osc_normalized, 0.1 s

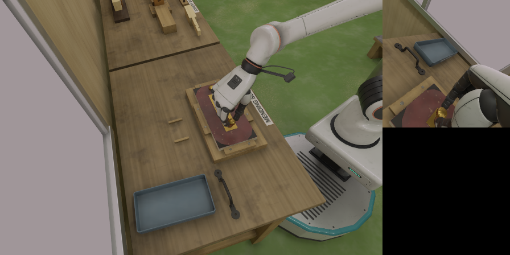R 456 -270 99, -1 0 -100, 100 -3 -1, 8, tips 21 44 177, 22 86 178, 9 62 93, -14 58 82, -30 58 74. Base. Camera 808 81 754, -27 -51 -81, -82 56 -8

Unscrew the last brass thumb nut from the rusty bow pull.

[0.023, 0.061, -0.025, 0.000, 0.000, 0.000, 1.00, 0.000, 0.000, 0.000, 0.000, 0.000, 0.000, 0.000, 0.006, -0.006, -0.001, 0.008, -0.004, 0.000, 0.000, 0.000, 0.000, 0.000, 0.000]
